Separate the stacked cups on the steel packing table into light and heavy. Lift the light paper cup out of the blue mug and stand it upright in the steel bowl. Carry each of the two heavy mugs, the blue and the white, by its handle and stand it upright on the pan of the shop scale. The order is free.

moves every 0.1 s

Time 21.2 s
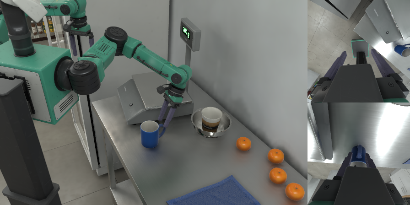C535 R509700487467593484544500410040e462614509 L422645542500600500595500467080e348594540

R495538496
R496528497
R497516498
R497508499
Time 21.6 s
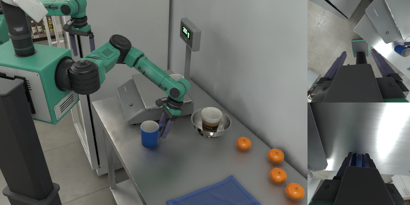C535 R508713486467593484543500410040e464621509 L422645542500600500595500467080e348594540

hold
hold
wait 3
R500499499
hold
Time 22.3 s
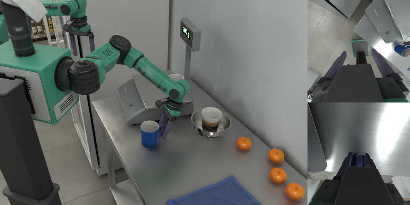C535 R508714486467593484543500410040e464621509 L422645542500600500595500467080e348594540

R500500499
hold
hold
R499499499500500500460
hold
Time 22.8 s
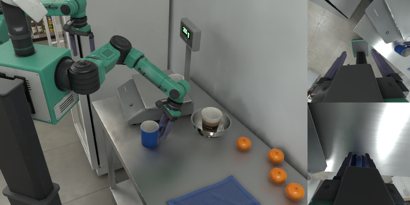C535 R508714486467593484543500410040e464621509 L422645542500600500595500467080e348594540

hold
hold
hold
hold
R498493500
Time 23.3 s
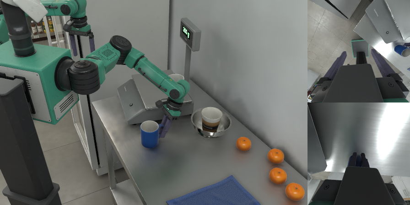C535 R508714486467593484543500410014e464621509 L422645542500600500595500467080e348594540

R498485500500498500500
R499473503500493500500
R500463507500489500500
R500456516500486500500e486477503
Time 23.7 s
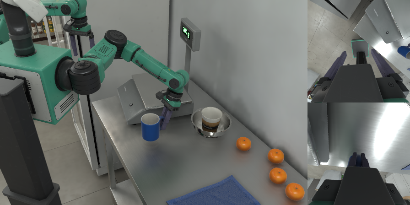C535 R508705488469593482551500414014e460616510 L422645542500600500595500467080e348594540

R501454523499485501500
R502455529499485501500
R502457532500485501500
R502459534500486500500
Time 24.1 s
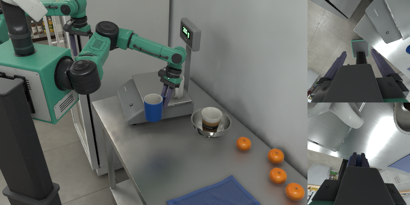C535 R510684502475593474571500430014e454607510 L422645542500600500595500467080e348594540

R501461536500486500500
R498464539500486500500
R496467541500485501500e502491497
R493472543500484501500e508488496
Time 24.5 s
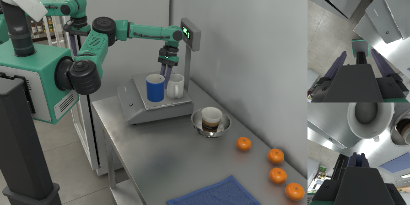C535 R510671517480593469583499444014e452603510 L422645542500600500595500467080e348594540

R491478545501484500500e509492497
R488487547501484500500e510502499
R485498546500484500500e514511500
R487515538500484500500
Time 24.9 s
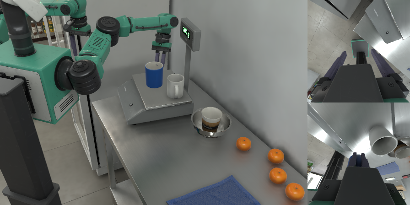C535 R505666539490593464595499469014e456602509 L422645542500600500595500467080e348594540

R490530527501485501500
R494533514501489501500
R497528504501493500500
R498517499500497500500
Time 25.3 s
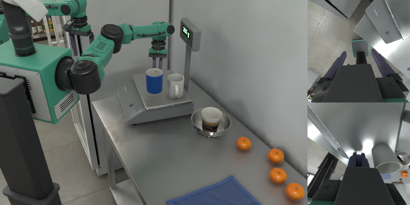C535 R503678545494593464598500483014e458610510 L422645542500600500595500467080e348594540

R497508498
R498502498500500500500
hold
hold
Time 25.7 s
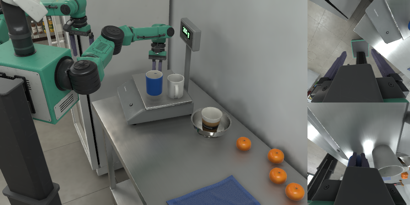C535 R503680545494593465599500483014e458612510 L422645542500600500595500467080e348594540

R498498498499500500500
hold
hold
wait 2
R498498496
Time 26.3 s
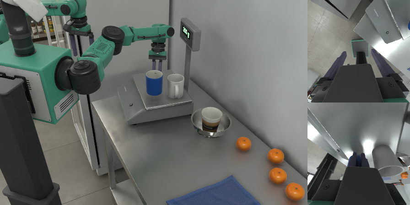C535 R503680545494593464599500483014e459612510 L422645542500600500595500467080e348594540

R497498495
hold
R498497497499500500500
hold
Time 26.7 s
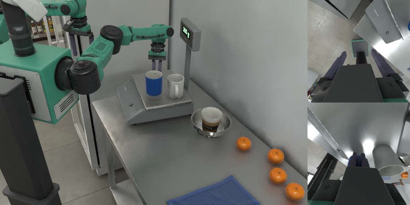C535 R503680545494593464599500484014e458611510 L422645542500600500595500467080e348594540

hold
R499505498
R499512499
R499515499
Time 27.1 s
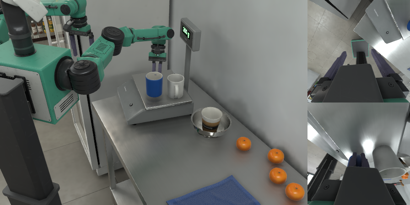C535 R503683545494593464599500483014e459613510 L422645542500600500595500467080e348594540

R499514498
R499509498
R498503498
hold
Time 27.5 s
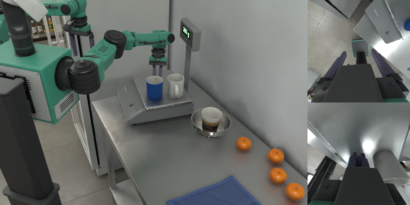C535 R504688545494593464599500484014e460616510 L422645542500600500595500467080e348594540

hold
hold
R498499497500500500526
hold
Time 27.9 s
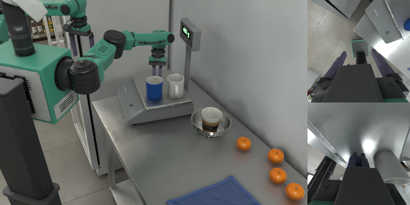C535 R503688545494593464599500484015e460616510 L422645542500600500595500467080e348594540

hold
R499499498
hold
hold
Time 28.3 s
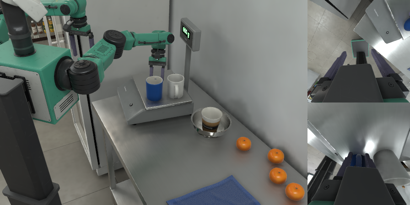C535 R503688545494593464599500484040e460616510 L422645542500600500595500467080e348594540

hold
hold
R499492500502500500514
R499483501504500499500
R499469500506500499500
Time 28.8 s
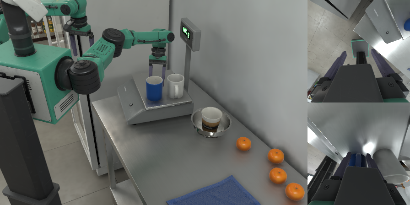C535 R504685545494594466599500484054e458613510 L422645542500600500595500467080e348594540

R498457498508500499500
R498450492508500498500e478465497
R497450486507500498500e482459492
R497453480506500499500e487456486
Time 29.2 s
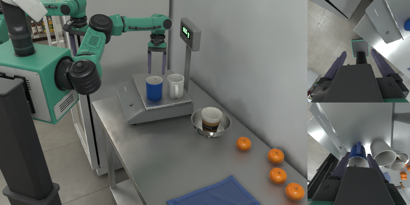C535 R503668544496597476599500483054e448598509 L422645542500600500595500467080e348594540

R497458478504500500500e492457481
R497467479503500500500e495465482
R498475482e497475485
R498485488500500500500e500486490
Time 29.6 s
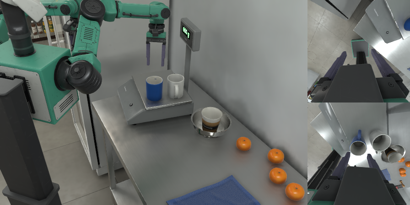C535 R502651535497599483599500483054e444582501 L422645542500600500595500467080e348594540

R499493494e503492494
R500497498
hold
R499499498
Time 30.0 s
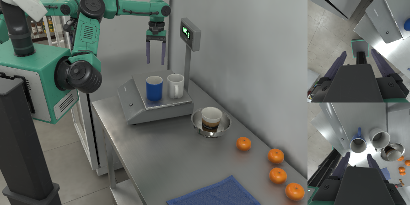C535 R502650534497598483599500483054e444580500 L422645542500600500595500467080e348594540

hold
hold
hold
hold
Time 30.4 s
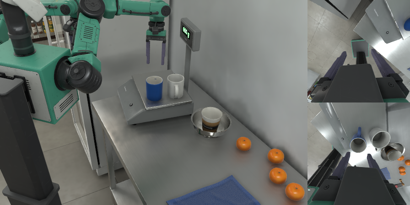C535 R502650533497598483599500483054e444580500 L422645542500600500595500467080e348594540

hold
hold
hold
hold
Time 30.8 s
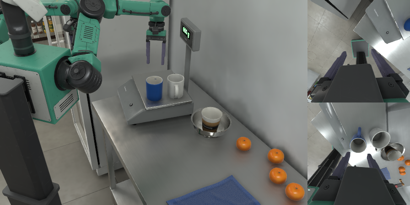C535 R502650533497598483599500483054e444580500 L422645542500600500595500467080e348594540

hold
hold
hold
hold
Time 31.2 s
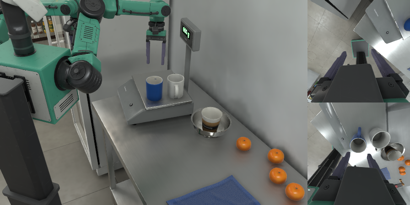C535 R502650533497598483599500483054e444580500 L422645542500600500595500467080e348594540

done
